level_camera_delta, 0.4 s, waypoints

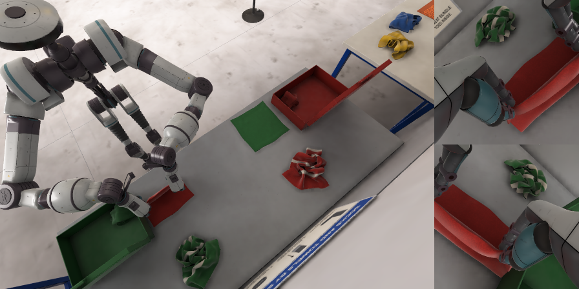R -448 1072 167, -17 97 18, 70 25 -67, 0, tips 21 44 154, 30 64 155, 6 65 155. L -290 1071 282, -11 97 22, -43 -25 87, 0, tips 22 -43 154, 31 -63 155, 6 -61 153. Base. Camera 1988, -6 90 42, 100 7 0

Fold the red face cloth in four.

R515520479505502505499t504535485i499477489m501490495 L516519479506499503500t503465486i497523489m501507496 B500500500
